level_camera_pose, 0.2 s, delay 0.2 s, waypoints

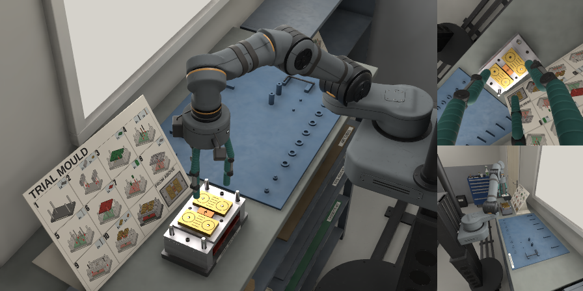R -34 1097 1092, -2 100 -1, -47 -1 -88, 75. Base. Camera 1331, 0 67 74, 100 1 0
R492774523498600499453499412075 B500500500

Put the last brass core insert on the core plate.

R492773523499600500452499412075
